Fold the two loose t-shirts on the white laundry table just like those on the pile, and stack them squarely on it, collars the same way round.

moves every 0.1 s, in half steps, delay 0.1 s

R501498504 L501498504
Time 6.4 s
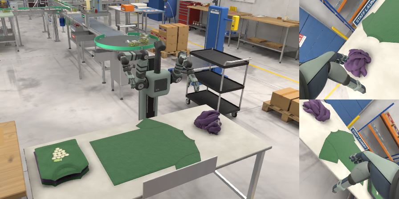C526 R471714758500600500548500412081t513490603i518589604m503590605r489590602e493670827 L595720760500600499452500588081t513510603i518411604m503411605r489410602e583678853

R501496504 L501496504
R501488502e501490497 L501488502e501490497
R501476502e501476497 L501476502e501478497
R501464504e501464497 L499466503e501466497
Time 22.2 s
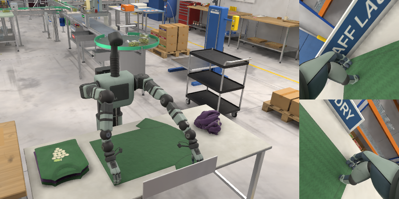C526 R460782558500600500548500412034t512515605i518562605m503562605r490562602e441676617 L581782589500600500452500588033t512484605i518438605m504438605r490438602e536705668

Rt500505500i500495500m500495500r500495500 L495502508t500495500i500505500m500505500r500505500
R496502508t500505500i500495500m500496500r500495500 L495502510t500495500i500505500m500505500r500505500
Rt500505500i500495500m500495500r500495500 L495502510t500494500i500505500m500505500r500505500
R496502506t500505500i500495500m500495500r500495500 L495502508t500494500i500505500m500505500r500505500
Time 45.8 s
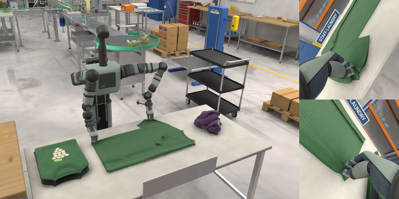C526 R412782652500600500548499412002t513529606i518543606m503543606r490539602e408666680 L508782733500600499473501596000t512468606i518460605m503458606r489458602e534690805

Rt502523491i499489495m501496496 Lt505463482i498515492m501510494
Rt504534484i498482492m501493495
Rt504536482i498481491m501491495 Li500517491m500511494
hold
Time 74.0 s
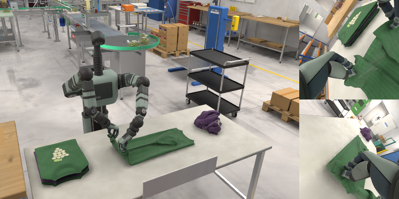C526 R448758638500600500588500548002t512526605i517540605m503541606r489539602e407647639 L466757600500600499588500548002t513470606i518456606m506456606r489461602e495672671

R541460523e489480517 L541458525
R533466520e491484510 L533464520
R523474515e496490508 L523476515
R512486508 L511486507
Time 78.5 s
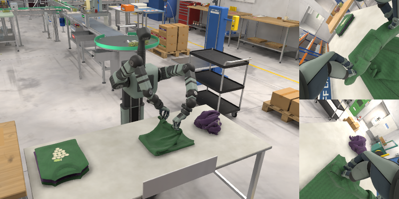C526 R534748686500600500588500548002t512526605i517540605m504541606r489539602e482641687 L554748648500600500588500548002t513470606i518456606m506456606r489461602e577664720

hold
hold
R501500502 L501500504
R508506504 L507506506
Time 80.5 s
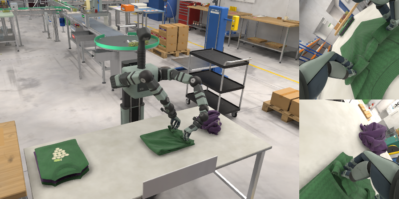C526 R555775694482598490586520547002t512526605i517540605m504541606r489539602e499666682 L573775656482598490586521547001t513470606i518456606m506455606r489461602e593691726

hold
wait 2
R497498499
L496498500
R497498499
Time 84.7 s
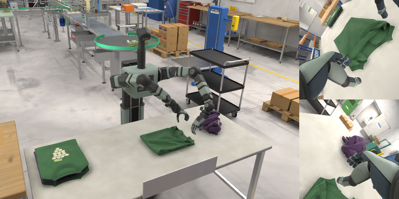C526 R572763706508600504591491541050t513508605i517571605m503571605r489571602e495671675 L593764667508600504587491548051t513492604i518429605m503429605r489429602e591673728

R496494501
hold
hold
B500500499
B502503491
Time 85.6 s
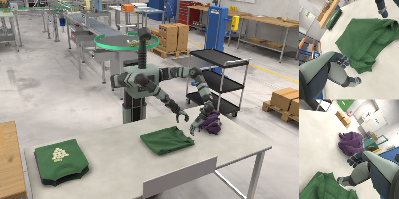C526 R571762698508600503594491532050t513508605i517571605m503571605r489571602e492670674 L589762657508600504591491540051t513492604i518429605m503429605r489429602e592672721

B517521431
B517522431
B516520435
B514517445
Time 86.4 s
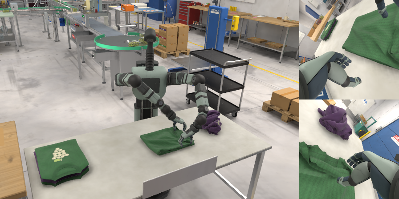C526 R563763670509600501600491503050t513508605i517571605m503571605r489571602e480670671 L568763625509600501599491511051t513492604i518429605m503429605r489429602e590672684

hold
hold
hold
hold
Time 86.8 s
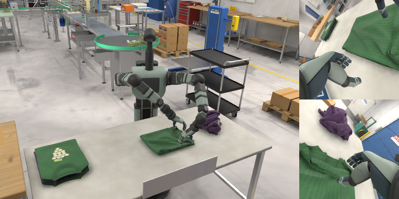C526 R563762670509600501600491503050t513508605i517571605m503571605r489571602e480670671 L568763626509600501599491511051t513492604i518429605m503429605r489429602e590672684

hold
hold
R488498502500508500500t500501500i500498500m500499500r500499500 L493498503t500498500i500501500m500501500r500501500
R479498501501516502500t500504500i500495500m500495500r500495500 L485498501t500494500i500505500m500504500r500505500
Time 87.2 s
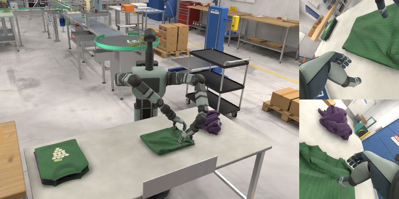C526 R563762670509600501600491502050t513508605i517571605m503571605r489571602e480670671 L568763626509600501599491511050t513492604i518429605m503429605r489429602e590672684

R469498503501526504500t500505500i500494500 L477498502499498498500m500505500
R463498503503532503500m500495500r500495500 L471498502i500505500m500505500r500505500
R458498503503536503500t500503500i500498500m500499500 L471498502501498497500t500493500i500504500m500502500
R458498501501536504500t500512498i500494499m500496499 L470498500501498497500t499500500i500501500r500501500
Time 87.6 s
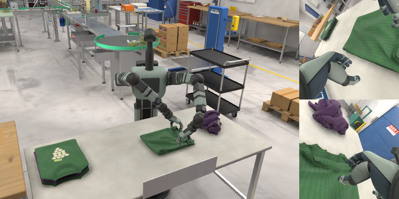C526 R556762670507600501598493482041t513512605i517565605m503565605r489566602e478667671 L564763626510600501599490512040t513487604i518434605m503434605r489434602e588671683

R460498502501536504500t500501500i500499500m500499500 L470498500t500496500i500503500m500502500
R462498501501536504500i500501500 L470498500499498498500t500502500i500499500m500501500
R462498501501536504500 L471498502499496498500
R460498500502538506500t500498500 L471498502i500499500
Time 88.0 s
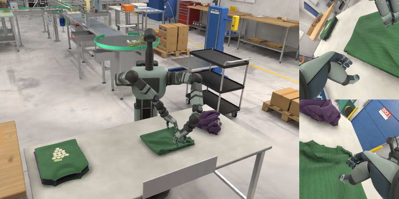C526 R548762670504600501590496457036t513515604i517564605m503564605r489565602e476663672 L558763625511599502598489514036t513484604i518436605m503436605r489435602e584670682

R462498501504538505500 L473498502
R464500501503536503500e507494506 L472498500499498498500
R464500501501536504500e508496505 L472500500
R462500501502536506500 L473500502501498497500
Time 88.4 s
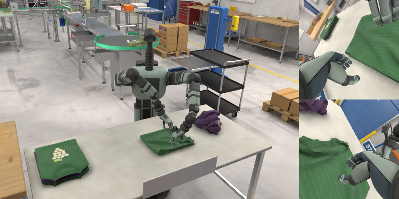C526 R541763670502600503575500434038t513514604i517565605m503564605r489565602e477660674 L552763625512599502598488516038t513486604i518435605m503436605r489435602e582669682

R464498501502536506500 L474500504
R466498500501538504500 L473498502499498498500
R468498499501538504500 L475498501
R466498500503536503500 L475498501500498500500
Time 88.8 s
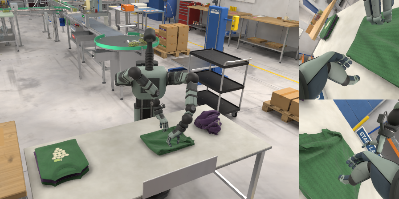C526 R533762670499600504555504417038t513514604i517565605m503564605r489565602e480658676 L547763625513599502598487517038t513486604i518435605m503436605r489435602e578668681

R465498498503536503500 L475498501500496500500
R467500497501538504500 L475498501499496498500
R467500497503538503500 L475500503
R467500497504536500500 L474500504501498497500
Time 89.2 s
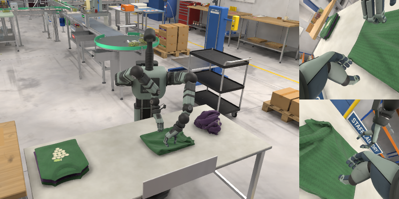C526 R527763669498600506531507405038t513514604i517565605m503564605r489565602e484657679 L542763625514599502597486519038t513486604i518435605m503436605r489435602e576668680

R465502498504536499500 L473502502501498497500
R465504498504536499500 L472504500501498497500
R465506498504536499500 L475506501499498498500
R467506497504538499500 L475506503499498498500
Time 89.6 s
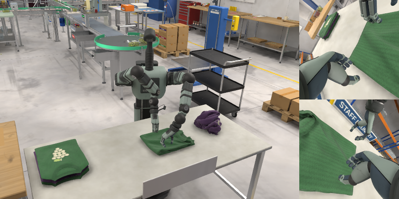C526 R520763668501599510505510401038t513514604i517565605m503564605r489565602e484657679 L537764625515599504597485520038t513486604i518435605m503436605r489435602e572668679

R468508499504538499500e491514486 L475506503501498497500
R467510497504536499500e490518485 L475506503500498496500
R467510497506536498500 L475508501
R469510497506536498500 L477510500499498498500
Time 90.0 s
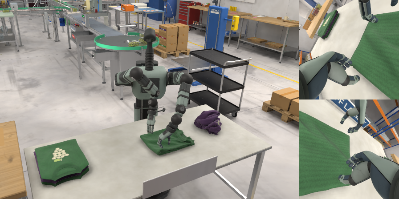C526 R513765667505599512478513403038t513514604i517565605m503564605r489565602e483660677 L532766625517598504596482521038t513486604i518435605m503436605r489435602e568669678

R471512498504536500500 L477512502499496498500
R471514498504536500500 L478512504
R471514498504536499500 L480512503501498497500
R471512496504536499500 L479512501501498497500
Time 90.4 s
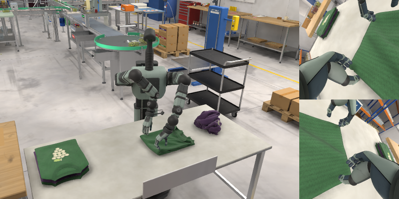C526 R507768666509599514454517413038t513514604i517565605m503564605r489565602e482662675 L528768625518598504595481523038t513486604i518435605m503436605r489435602e565671677

R471514496504536499500 L477512502
R473514497504536499500 L479512501499498498500
R480512499504530499500 L484510502
R485508499502520499500 L488506502499498498500
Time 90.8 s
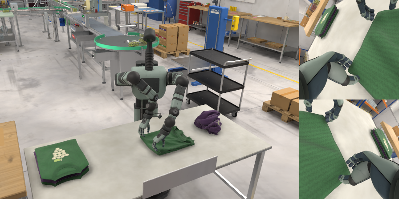C526 R502771665514598514433520429038t513514604i517565605m503564605r489565602e479665672 L523771625520598505595480524038t513486604i518435605m503436605r489435602e561673676

R492502501502510499500
L497500503
R501500502
hold
hold
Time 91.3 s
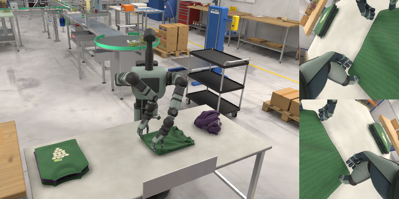C526 R500772665516598514428521434038t513514604i517565605m503564605r489565602e477666671 L522772625520598505595479525038t513486604i518435605m503436605r489435602e560674676

hold
L501498502
R501498504
hold
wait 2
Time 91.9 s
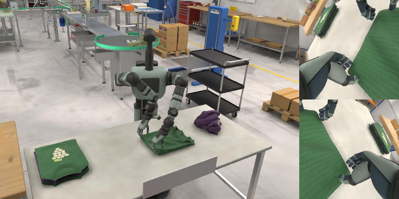C526 R501772665516598514428521434038t513514604i517565605m503564605r489565602e477666671 L522772625520598505595479525038t513486604i518435605m503436605r489435602e560674676

R494504500500502500500 L496504500500498500500
R489512500500504500500 L490510497500496500500
R485520499500506500500 L485518495500494500500
R483524500500508500500 L484522491500492500500
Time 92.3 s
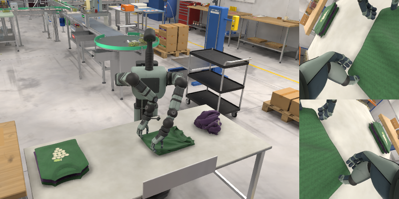C526 R499774665516598514427521435038t513514604i517565605m503564605r489565602e477667671 L521774624520598506594479527038t513486604i518435605m503436605r489435602e559675676

R485528501500508500500 L488526492500492500500
R492530501498506501500 L493530498500494500500
R496526501 L496526501
R499518503500502500500 L499518503
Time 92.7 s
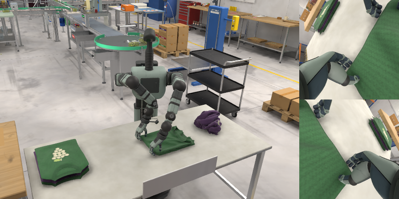C526 R497780664516598513424521438038t513514604i517565605m503564605r489565602e477672669 L519780623520598507593479531038t513486604i518435605m503436605r489435602e557681675

R501510502
L501502502
hold
hold
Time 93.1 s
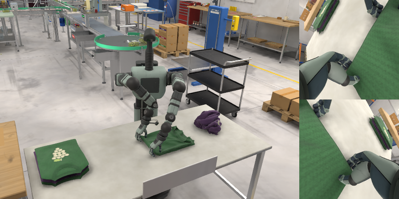C526 R497782665516598513424521439038t513514604i517565605m503564605r489565602e478674668 L519781623520598507593479531039t513487604i518436605m503436605r489435602e557683674

hold
Ri501500501 Lt500499500
Li500499500
Rt500503500i500497500m500496500r500497500 L501502504501500497500t500496500i500503500m500503500r500504500
R501502504503500497500t500505500i500495500m500495500r500495500 L503502503502500495500t500495500i500505500m500505500r500505500
R504504505506500493500i500494500m500495500 L506502504502500493500t500495500r500505500
R504504505505500492500t500504500i500495500m500494500r500495500 L506502504503500490500t500495500i500505500m500505500r500505500
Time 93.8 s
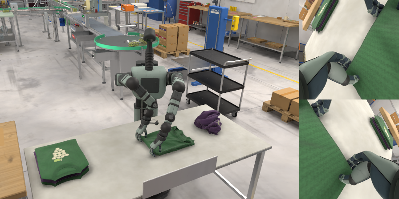C526 R497782665518597514424523439032t513516604i518561605m503560605r489562602e478674668 L519781623522597508592477531033t512484604i518439605m503439605r490438602e556683674

R504504505505500492500t500504500i500495500m500495500r500495500 L506502504503500490500i500504500m500505500r500505500
R505502507506500493500t500504500i500495500m500494500r500495500 L506502504503500490500t500496500i500504500m500505500r500505500
R505502507508498493500t500504500i500496500m500494500r500495500 L506502504503500490500t500496500i500504500m500505500r500505500
R505502507508498493500t500504500i500495500m500494500r500495500 L506502504503500490500t500495500i500504500m500505500r500505500
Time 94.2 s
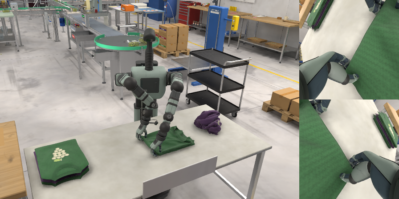C526 R498782665523596518425529440022t512520604i518555605m503554606r489556602e474674667 L520781623528596509590470531024t512481605i518444605m503445605r490444602e553682675

R504502505505500492500t500504500i500496500m500494500r500495500 L506502504504500492500t500495500i500504500m500505500r500505500
R505502507505500492500t500505500i500496500m500494499r500495500 L506500504504500492500t500495500i500504500m500505500r500505500
R504502505506500493500t500505500i500495500m500494499r500495500 L506502504503500490500t500494500i500504500m500505500r500505500
R502504506506500493500t500506500m500494500r500495500 L506502504503500490500t500493500i500504500m500505500r500505500
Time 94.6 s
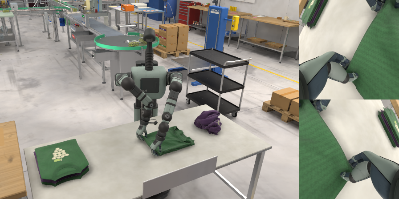C526 R499782666528593522427536441013t513523605i518550605m503548605r489550602e470674666 L521781624534593512589465530017t513478605i518448605m503450605r490450602e551682675

R502504506506500493500t500507500i500495500m500495500r500495500 L506502504503500490500t500492499i500505500m500506499r500505500
R505504507506500493500t500503499i500495500m500494499r500495500 L508502504503500490500t500493499i500505500m500506499r500506500
R505504507504500494500i500495500m500493499r500495500 L506502504t500497499i500506500m500506499r500506500
Ri500494499r500495500 L503502503501500497500t500497499i500506500m500506500r500506500
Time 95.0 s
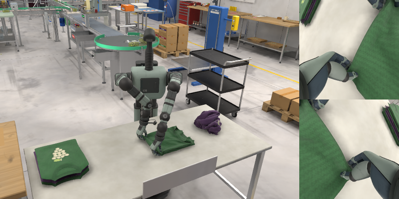C526 R500782667533591526429541443009t512523606i518545606m503544606r489544602e466674665 L522782624540591513586458529011t513476606i518452606m503454606r489456603e548683675

Ri500494498r500495500 L503502503i500507499m500506500r500505499
Rt501512498m501497498r500496500 Li500508498m500506499
Rt502524493i499490496m501494496 Lt500488497i499506498m501503498
Rt503534486i498485492m502491494 L503500503t501475492i498511495m501506496
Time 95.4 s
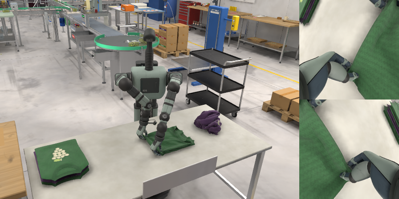C526 R500783667533591526430542443007t513522605i518542605m503540606r489539603e466674665 L522782624540591514586458529008t513479606i518457606m503459606r489461602e547683675

Rt504536484i497483491m502490494 Lt503465486i498516492m501509495
Ri497482491 Lt504463483i498517491m501510494
Lm501509495
Rt504534484m503489494 Lt504464484
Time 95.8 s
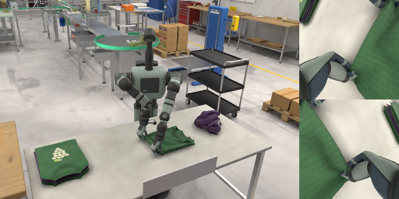C526 R500783667533591526430542443004t513525605i518542605m502540606r489539603e466674665 L523782624540590514586457529004t513476605i518459605m503459605r489461602e547683675

Rt504535484i498481490 Li498518491
Lm502510495
R501496502m502488494 L501496502i497519490
R501488502499500503500 L503490503499500503500t504464483m502511494
R501478502498500505500 L503480503498500505500
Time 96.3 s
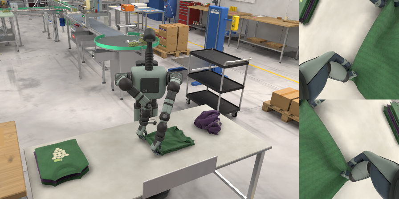C526 R500782667533591526430542443004t513525605i518542605m503541606r489540603e466674665 L523782624540590514586457529004t513475605i518458605m502459606r489461602e547683675

R501466504496500506500m501488493 L506470504496500508500
R502460506494500507500e508474510 L507462506497500510500
R501456504491498510500e516474513 L507458506496500512500
R503458503490494512500 L508458504495500515500
